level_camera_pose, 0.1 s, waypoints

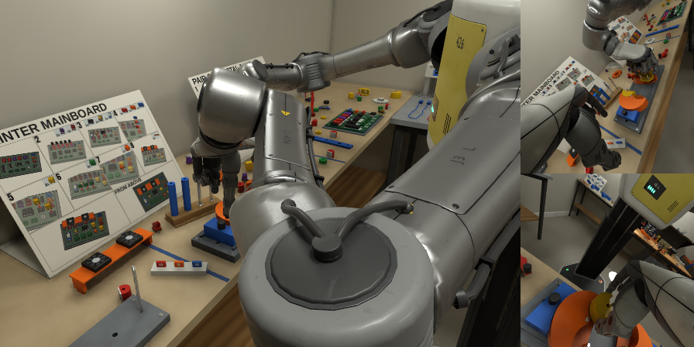R 30 442 834, 2 100 1, 86 -1 -50, 32, tips 13 17 134, 16 81 136, 7 48 68, -11 46 60. L -69 350 601, 0 100 0, 41 0 -91, 47, tips 12 -7 134, 17 -94 135, 7 -47 80, -11 -44 71. Base. Camera 533, 0 45 89, 100 0 0
R507611459502600501586499450032t500500500i500500500m500500500r500500500 L483588400500600500541500409047t500500500i500500500m500500500r500500500 B500500500

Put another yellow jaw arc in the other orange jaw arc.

R507610458502600501586499450018t498511498i501489498r500499502 L482588400500600501542500409047t500501500
